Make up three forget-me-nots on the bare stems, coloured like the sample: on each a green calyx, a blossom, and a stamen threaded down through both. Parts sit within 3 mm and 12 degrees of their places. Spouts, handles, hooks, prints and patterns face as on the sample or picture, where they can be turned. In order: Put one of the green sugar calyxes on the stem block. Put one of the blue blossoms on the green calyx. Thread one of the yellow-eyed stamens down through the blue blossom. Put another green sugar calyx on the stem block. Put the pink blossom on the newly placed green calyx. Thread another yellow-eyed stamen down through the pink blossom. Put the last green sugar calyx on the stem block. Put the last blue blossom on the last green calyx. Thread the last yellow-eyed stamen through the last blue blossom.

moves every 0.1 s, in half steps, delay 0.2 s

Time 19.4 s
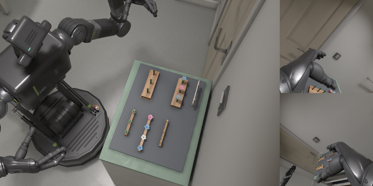C565 R430722313552518583584504446096t515488623i521606624m504606625r487607622l472604602e346782278 L503734443511509401403521491096t515512623i521394624m504394625r487393622l472396602e478815490

hold
B498505502
B495517508
B489533515
L505502514 B485545520
B483551522
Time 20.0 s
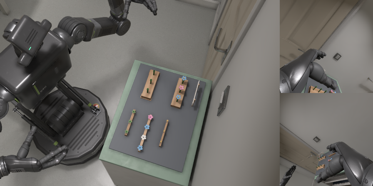C565 R432723316551518584585504447096t515488623i521606624m504606625r487607622l472604602e348782280 L503734447512510401403522490096t515512623i521394624m504394625r487393622l472396602e478815493

B484549522
B487540518
B491525511
hold
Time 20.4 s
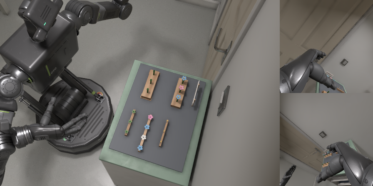C565 R446722342546519587588504453096t515488623i521606624m504606625r487607622l472604602e363782297 L508735477518508402404521484096t515512623i521394624m504394625r487393622l472396602e479815517

L497496485
hold
hold
hold
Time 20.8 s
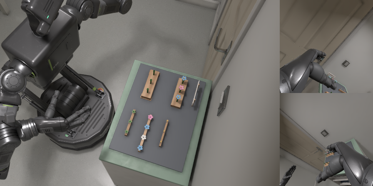C565 R446723345545518587589504454096t515488623i521606624m504606625r487607622l472604602e366783304 L507734481519509402404522483096t515512623i521394624m504394625r487393622l472396602e479814526

hold
hold
hold
hold
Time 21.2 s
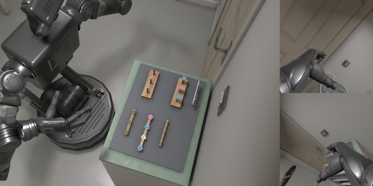C565 R447722346545519587589504454096t515488623i521606624m504606625r487607622l472604602e367782303 L508734482519509402404521483096t515512623i521394624m504394625r487393622l472396602e479815525

hold
Ri498500500m500487500r500495501
Ri496500500m500461491r500472499l501485506
Ri495500500m501444468r501440477l505454502
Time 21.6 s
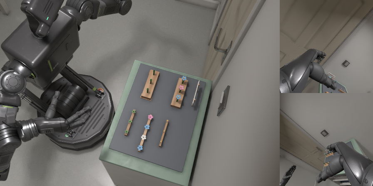C565 R447723345545518587589504454096t515488623i521606624m504606625r487607622l472604602e367782303 L508734481519509402404521483096t515512623i521394624m504394625r487393622l472396602e479815525

Rm502454454r502442452l507437477
Ri498500500m502478461r505468448l506454454
Rl504483460
Rm501499493r500500489l501499481
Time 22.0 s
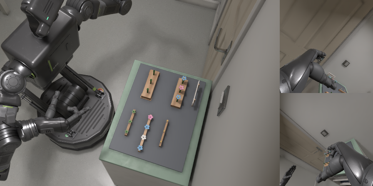C565 R447723345545518587589504454072t515488623i516604624m505546587r490542587l477545593e367782303 L508734481519509402404521483096t515512623i521394624m504394625r487393622l472396602e479815525

Rm500500498l500501494
R502502499t500504501i500496501r500500499l501500496
R506514498498502501500t500510501i500490501
R515532497497506502500t500511501i500488501
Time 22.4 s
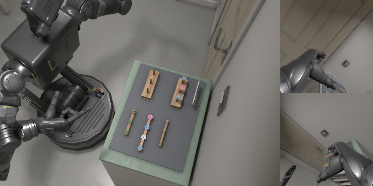C565 R447723345545518587589504454072t515488623i515605624m506544575r490540567l478539562e367782303 L508734481519509402404521483096t515512623i521394624m504394625r487393622l472396602e479815525

R525558494492510503500t500513500i500488500
R536580492489514505500t500508501i500492501m500500499r500500499l500500499
R542596490487518507500t500501500i500498500r500500499
R546602489487520507500t500503500i500497500r500499500
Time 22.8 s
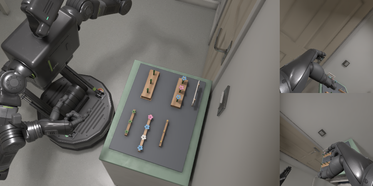C565 R451730345548522585586504450050t515502624i516590625m506544575r490540566l479539560e365785304 L508734481519509402404521483096t515512623i521394624m504394625r487393622l472396602e479815525

R546606489487520507500t500515500i500486500m500500498r500500499l500501499
R546606489487518507500t500502500i499500500m500500501r500500501l500500501
R547606491489518508500l500500501
R547604491489518508500r500500501
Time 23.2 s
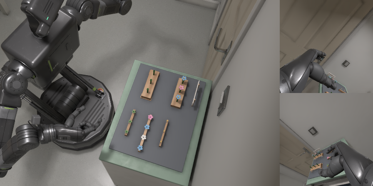C565 R460751342557531576579503439036t515511625i515581626m506544573r490540565l479539559e360792307 L508734481519509402404521483096t515512623i521394624m504394625r487393622l472396602e479815526

R545600490487518507500
R536584492489516505500
R527560493491512504500
R517534496495508503500
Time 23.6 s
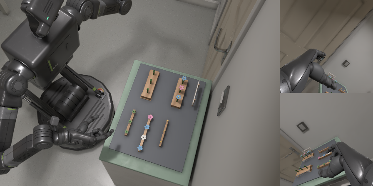C565 R469771340564539566572501430045t515506625i515588625m506544575r490540566l478539560e358798310 L508734481519509402404521483096t515512623i521394624m504394625r487393622l472396602e479815526

R508514497
hold
hold
hold
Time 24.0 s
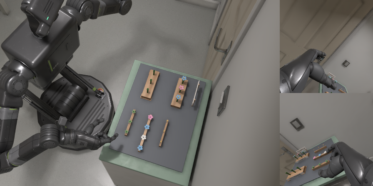C565 R472777339566542562569500427046t515505625i515588625m506544575r490540566l478539560e359802312 L508734481519509402404521483096t515512623i521394624m504394625r487393622l472396602e479815526

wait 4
R499498498
hold
hold
hold
R503504500498504504500t499503500i500496500
R506510501495512506500t499509500i500490500
R512518503493520510500t500511500i501488500
R516522506490528514500t500510500i500489500
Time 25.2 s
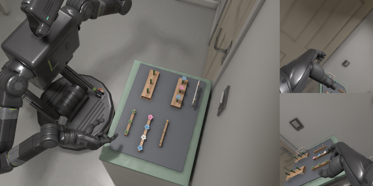C565 R472778339566544561567500426043t515507625i515586625m506544575r490540566l478539560e360802312 L508734481519509402404521483096t515512623i521394624m504394625r487393622l472396602e479815525

R519524506488532518500t500509500i500488500
R518524504487532517500t500509500i500495500
R518526504487532517500t500508500i500494500
R518526504487532517500t501506498i501491498m500500499r500500499l500500499
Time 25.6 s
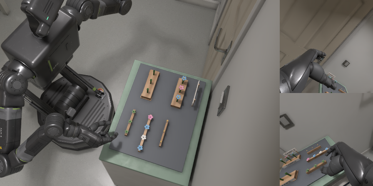C565 R475782340571554545553501415023t515519625i515571626m506544575r490540566l478539560e368803311 L508734481520509402404521483096t515512623i521394624m504394625r487393622l472396602e479815525

R519526506488532518500t500501500i500497500r500501500l501500500
R519524506488532518500t501506499i501494499r500500499l500500499e586496507
R516520506490526514500t501516496i502487496m500500497r500500497l500501498e568486506
R511514502493520510500t500501500i500499500m500500501r500499500l501500500e547482501
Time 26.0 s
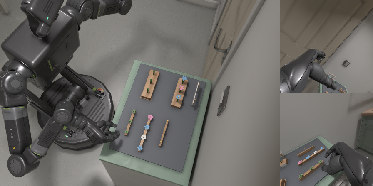C565 R479788340572564525534498406014t515526624i516565625m506544574r490540566l479539560e384805312 L508734481520509402404521483096t515512623i521394624m504394625r487393622l472396602e479815526

R504508499t499495501i498507501r500500501l500500501
Rm500500502
R497500500500500500500i499505501
hold
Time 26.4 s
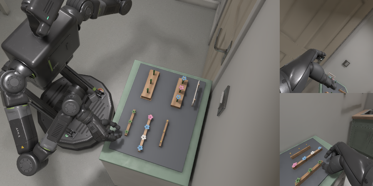C565 R481791340571569514523496403010t515529624i515564625m506544574r490540566l479539559e394802313 L508735482519509402404521483096t515512623i521394624m504394625r487393622l472396602e479815525

hold
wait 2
R507504500t500501500i500499500e503496498
R514512502m500500499l501500499e505492497
R521520502500502500500t500502500i500498500m499500500l501500500e507488495
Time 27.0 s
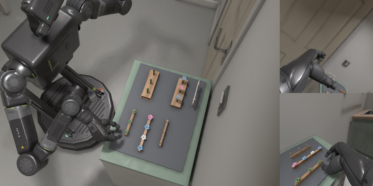C565 R481791340571569514523496403014t515527624i515567625m506544574r490540566l478539560e394802313 L508734482519509402404521483096t515512623i521394624m504394625r487393622l472396602e479815525

R524524503t500501500m500500499e508484494
R524522503r500500499l500500499e508484494
R520518503m500500501r499500500l500499500e508488497
R511510502t500501500i500499500m500499500l500500499e504494499
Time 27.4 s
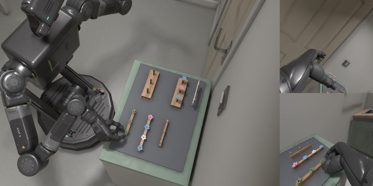C565 R485795341571569513522496403011t515528624i515565625m506544574r490540566l479539559e395801312 L508734482519509402404521483096t515512623i521394624m504394625r487393622l472396602e479815526

Ri500498500m500500501r500500501l500500501
Rm500500499r501500500
Rt500501500r500500499l501500500
Rt500504500i500495500m500500501r500501500
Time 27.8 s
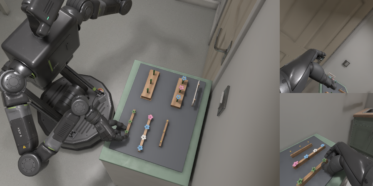C565 R487797342571569513522496403009t515529624i515564626m506543574r490540566l479539560e396799311 L508734482519509402404521483096t515512623i521394624m504394625r487393622l472396602e479815526

Rm500500501r500500501
Rt500504500i501494500r500500501
Rt500504500i501494500
Rt500504500i501494500
Rt500501500i500498499
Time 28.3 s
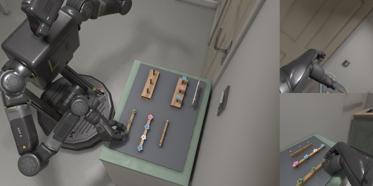C565 R487797342571569513522496403003t515533624i516559626m506543574r490540566l479539559e396799311 L508734482519509402404521483096t515512623i521394624m504394625r487393622l472396602e479815526

Rm500500499r500500499
Rt500500499l500500499
Rm500500498r500500498
hold
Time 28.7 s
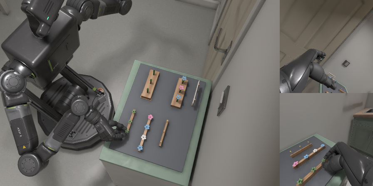C565 R487797342571569513522496403002t515533625i516557626m506543574r490540566l479539559e396799311 L508734482519509402404521483096t515512623i521394624m504394625r487393622l472396602e479815526

hold
hold
hold
hold
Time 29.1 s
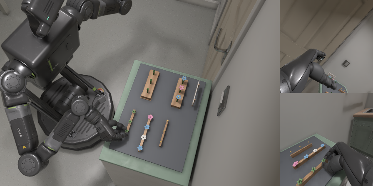C565 R487797342571569513522496403002t515533624i516557625m506543572r490540564l479539558e396799311 L508734482519509402404521483096t515512623i521394624m504394625r487393622l472396602e479815526

hold
hold
R499498498
R499498496e498486494
R499492496e500476490
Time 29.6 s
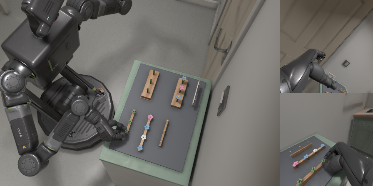C565 R487797342571569513522496403002t515533624i516557625m506543572r490540564l479539558e396799311 L508734482519509402404521483096t515512623i521394624m504394625r487393622l472396602e479815526

R499484496t501502500e502470489
R500472500e508462487
R502464506e515452487
R509462530500498497500t500501500e533446491
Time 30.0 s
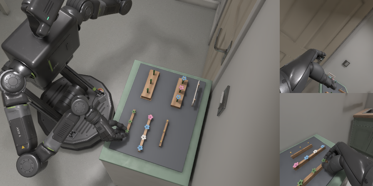C565 R487795341571569513522496403002t515533624i516557625m506543572r490540564l479539558e396796310 L508734482519509402404521483096t515512623i521394624m504394625r487393622l472396602e479815526

R519468558502494496500e554446500
R532476586505490494500e571442510
R538482601505488494500e583436519
R541484609506488491500e588428530
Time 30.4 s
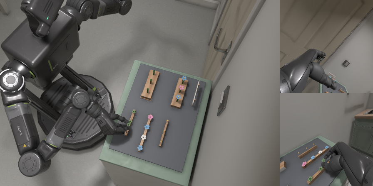C565 R490789349572568515524496403002t515533624i516557625m506543572r490540564l479539558e402786308 L508735481519509402404521483096t515512623i521394624m504394625r487393622l472396602e479815525

R540488611504488492500e588424538
R539490610506488491500e585420547
R539490610506488491500e582418552
R539492610506488491500e577436560
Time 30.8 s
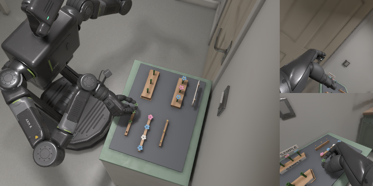C565 R498786370574564523532498405002t515533624i516557625m506543572r490540564l479539558e418773313 L509734482519509402404521483096t515512623i521394624m504394625r487393622l472396602e479815525

R539492610507486493500e573460568
R537492604507486493500e564464569
R533494594504488492500e557474565
R526496570503492493500e542484551
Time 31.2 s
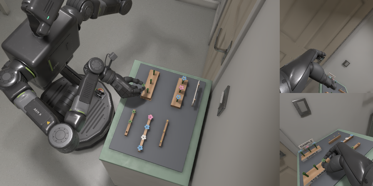C565 R506785391575558532539500408002t515533624i516557625m506543572r490540564l479539558e433761325 L509734482520509402404521483096t515512623i521394624m504394625r487393622l472396602e479814525

R515496546502494496500
R506496518
R499496506
R497498500
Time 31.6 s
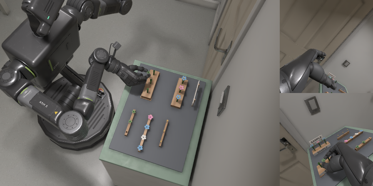C565 R511784404575555537544500410002t515533624i516557625m506543572r490540564l479539558e441757335 L509735482519509402404521483096t515512623i521394624m504394625r487393622l472396602e479814526

hold
hold
hold
hold
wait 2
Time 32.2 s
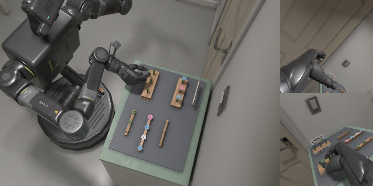C565 R511784405575555537544500410002t515533624i516557625m506543572r490540564l479539558e442757336 L508734482519509402404521483096t515512623i521394624m504394625r487393622l472396602e479814526

R506498501
R515498507499498498500
R527498513496496498500
R530498518495496496500
R525500514496496498500
R513504508
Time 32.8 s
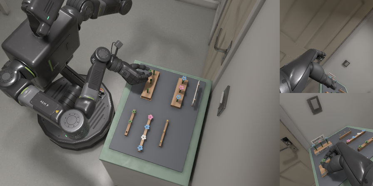C565 R514784406575555537545499411002t515533624i516557625m506543572r490540564l479539558e443757337 L508734482519509402404521483096t515512623i521394624m504394625r487393622l472396602e479814526

R503506500
R499508498
R499508498
R499506498
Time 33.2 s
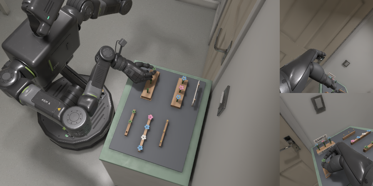C565 R517785408575555537547497412002t515533624i516557625m506543572r490540564l479539558e444758339 L509735482519509402404521483096t515512623i521394624m504394625r487393622l472396602e479814526

R497502500
hold
hold
R499498498
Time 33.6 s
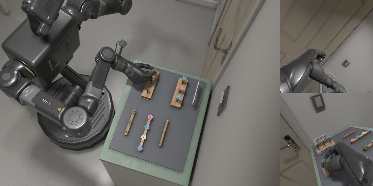C565 R518786408575555537547497412002t515533624i516557625m506543572r490540564l479539558e445758339 L509734482519509402404521483096t515512623i521394624m504394625r487393622l472396602e479814526

hold
hold
R497502500
R497504500
